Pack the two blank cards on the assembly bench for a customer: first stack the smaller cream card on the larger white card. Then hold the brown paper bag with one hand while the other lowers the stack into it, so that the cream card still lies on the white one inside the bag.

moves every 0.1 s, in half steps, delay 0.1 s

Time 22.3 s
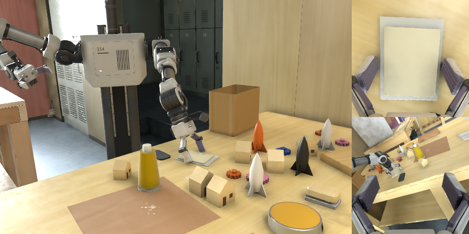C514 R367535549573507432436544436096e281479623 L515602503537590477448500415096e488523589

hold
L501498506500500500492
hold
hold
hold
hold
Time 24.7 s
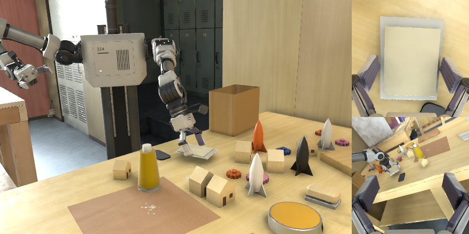C514 R367535549573507432436544436096e281479623 L515594504538590477448500415092e487515588

hold
L501496504
L501498504500500500496
L501496504500500500509
hold
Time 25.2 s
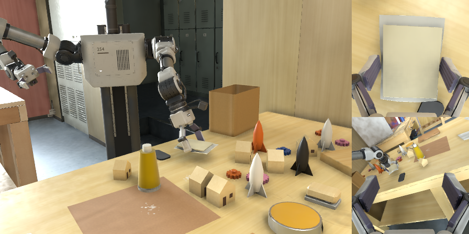C514 R367535549573507432436544436096e281478623 L514592504538590478448501415090e487512589

L501498504
hold
hold
hold
hold
L501498506
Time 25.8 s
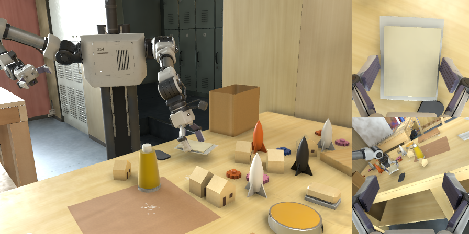C514 R367535549573507432436544436096e281479623 L514592504538590478448501415092e487512589

hold
hold
hold
L503492505500506500500
L507484505500512500500
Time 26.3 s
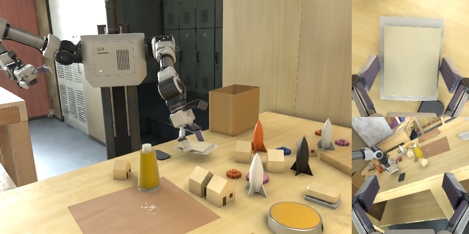C514 R367535549573507432436544436096e281479623 L514592504538590477448501415092e487511589

L513476506498518502500
L517470507500526502500
L521460506500532500500
L522456504500536500500
L524454504500538500500
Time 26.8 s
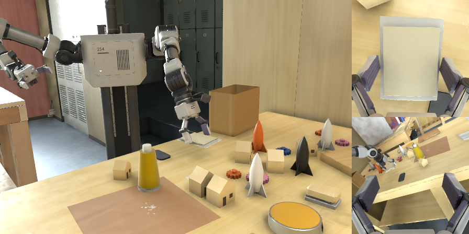C514 R367535549573507432436544436096e281479623 L517586504533590471433500426092e490500590

L523454506500540500500
L523452506500540500500
L525452507500540500500
L529456509500540500500
L534458514500540500500
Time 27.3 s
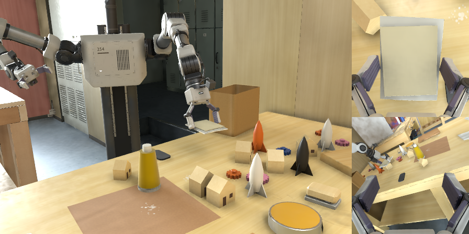C514 R367535549573507432436544436096e281479623 L524573505519590460410500457092e498488595

L543464520500540500500
L552468526500540500500
L563476536500540500500
L571482543502540500500
L582488551502540500500
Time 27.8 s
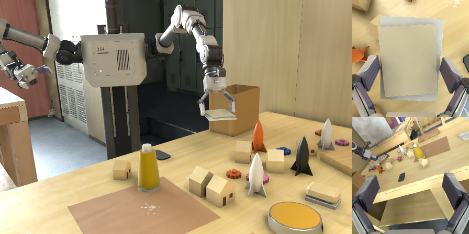C514 R367535549573507432436544436096e281479623 L537565512504590456400500492092e512481602

L589494557500540500500
L597496560500542500500
L599496562500542500500
L595498562500540498500
L596498564500540498500
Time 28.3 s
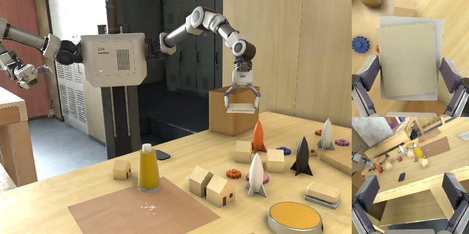C514 R367535549573507432436544436096e281479623 L560564526487590458404500528092e532483613

L592502563500538498500
L588510563500538500500
L573530556500532500500
L554548550500526498500
L529564540500518498500
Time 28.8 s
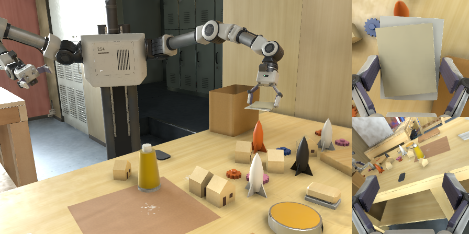C514 R367535549573507432436544436096e281479623 L581566540475590463417500555092e545497619

L512572533500512498500
L501578527500508500500
L498580524500506500500
L496580524500506500500
L496572522500504498500
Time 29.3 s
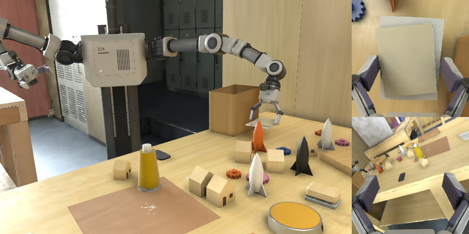C514 R367535549573507432436544436096e281478623 L585588549471590467424500565092e548511619

L494560519500504498500
L495546515
L496530509
L497518506
hold
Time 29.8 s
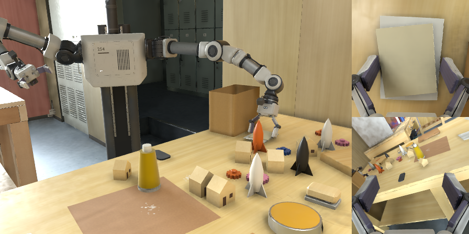C514 R367535549573507432436544436096e281478623 L585601552471590467426500567092e549519619

L498500502500500500504
hold
hold
hold
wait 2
L495496503
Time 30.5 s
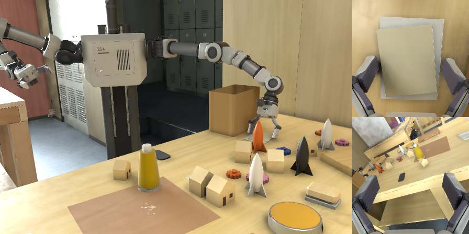C514 R367535549573507432436544436096e281478623 L585602552471590468426500567096e548520619

hold
hold
hold
L498476502
L500452500
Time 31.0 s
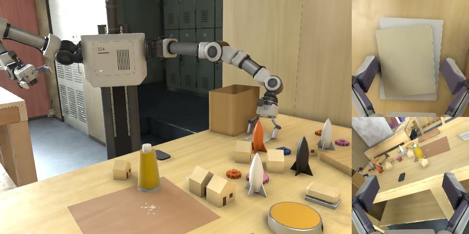C514 R367535549573507432436544436096e281478623 L584602552471590468426500567096e548519619

L500422498
L502402498
L504390499
L505386497
L505382497
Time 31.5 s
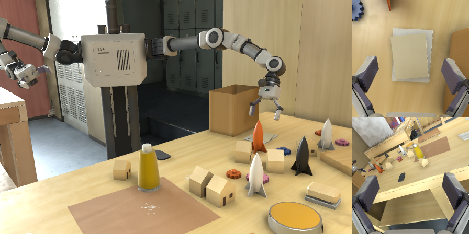C514 R367535549573507432436544436096e281479623 L586579551471590467426500567096e550505622

L503384496500500500497
L493390503500492500500
L482400507500480500494
L469426515502470500500
L462450520502464500495
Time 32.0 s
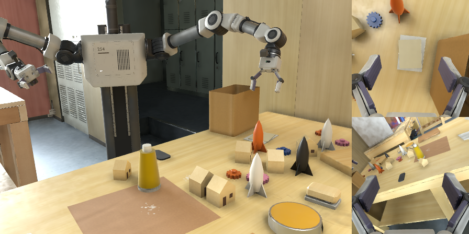C514 R367535549573507432436544436096e281478623 L584552550474590464420501559089e549487628

L458464521500460500500
L458468521500460500495
L458472521500462502500
L458474521502462502495
L458478521502460502500
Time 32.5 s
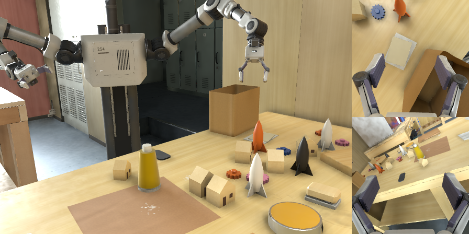C514 R367535549573507432436544436096e281478623 L574544555488590458404500528076e550469644

L458482521500460500495
L457486523500460500500
L457488523502460502495
L460492521502460502500
L460496521502460500496
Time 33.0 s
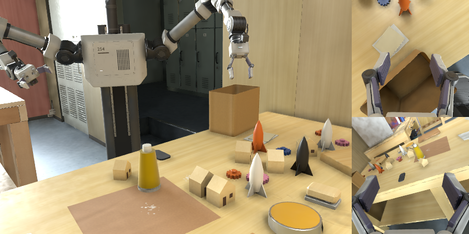C514 R367534549573507432436544436096e281478623 L563540560503590457400500493064e547460654

L459500523500460500500
L459502523500460502495
L459506523500460502500
L460508521502460502495
L460512521502460500500
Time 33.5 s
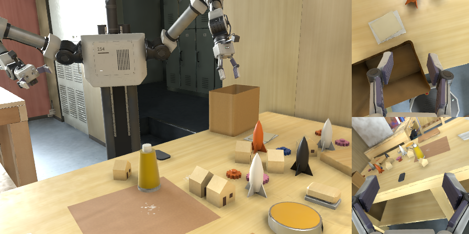C514 R367535549573507432436544436096e281478622 L552541565518590461409500458052e541453655

L460516521502460500496
L460518521500462502500
L464518520500466502500
L472516517500472502500
L481512513500480500500
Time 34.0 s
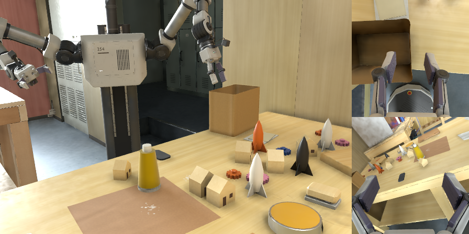C514 R367535549573507432436544436096e281478622 L542545569530590469428500431046e529446648

hold
hold
hold
hold
hold
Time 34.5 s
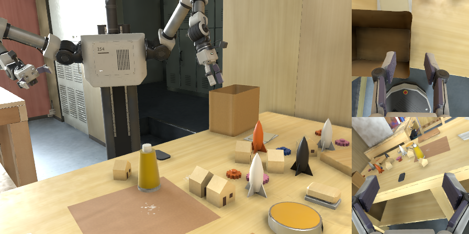C514 R367535549573507432436544436096e281478623 L541546570532590471432500427046e525445645

hold
L502500502
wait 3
L502516500
L504534499
L506546499500500502497
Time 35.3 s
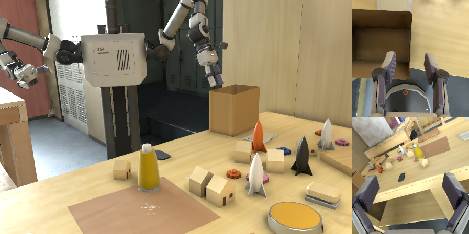C514 R367535549573507432436544436096e281478623 L541549570531590471432500427046e526445644

L506548499
L504544501500500500500
L502534502
L500520502
hold
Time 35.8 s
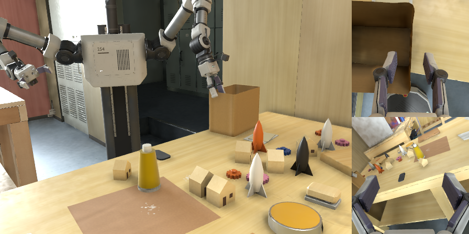C514 R367535549573507432436544436096e281478623 L542560569531591471432500427043e529451638

hold
hold
L502498502500500500460
L502498502500500500460
L500498502500500500460
L500498502500500500470
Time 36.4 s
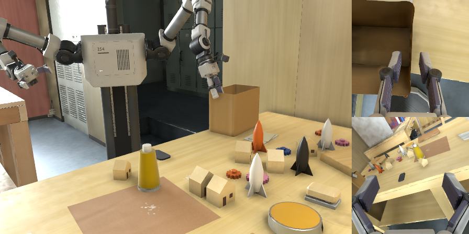C514 R367535549573507432436544436096e281478623 L542560569531591471432500427018e529452637

hold
hold
hold
hold
hold
L491494494
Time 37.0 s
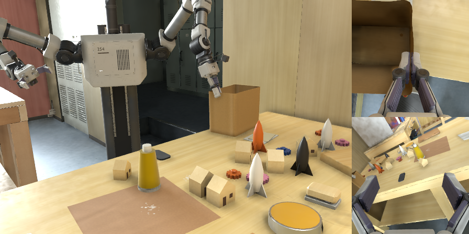C514 R367535549573507432436544436096e281478623 L542560569531591471432500427001e529452637

L480490486
L468490474
L457494466
L450498461
L450500461
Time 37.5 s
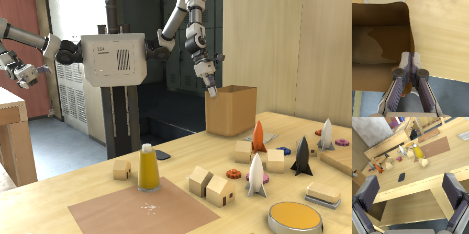C514 R367535549573507432436544437096e281478623 L536558564531591472432501427001e519449631

L450500461
L450500461
L450500461
L453500459
L453498459
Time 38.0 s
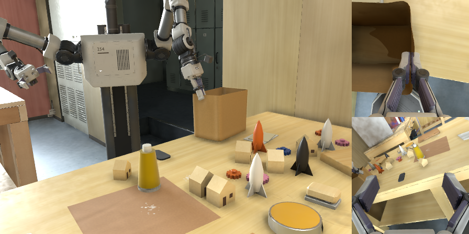C514 R367535549573507432436544437096e281478623 L523558553532591472432501427001e500450620

L451500459
L450498461
L452500461
L452498461
L452500461
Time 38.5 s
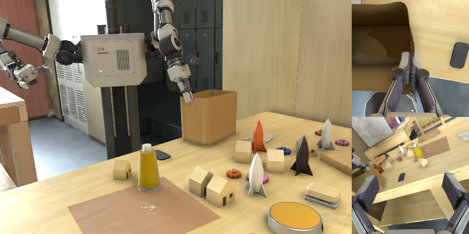C514 R367535549573507432436544437096e281478623 L511558543532591472432501427001e484454613

L452500461
L452500461
L451500459
L453498459
L454500463
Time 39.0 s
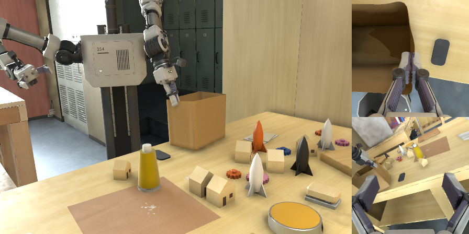C514 R367535549573507432436544437096e281478623 L497559530532591472432501427001e473460608

L459500468
L470504476
L482508485
L493506493
L498502500498500502531
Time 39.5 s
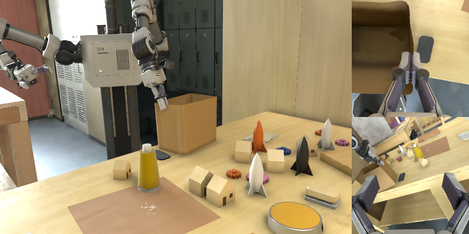C514 R367535549573507432436544436096e281478623 L487560522532591472432501427001e467467604

hold
hold
hold
hold
hold
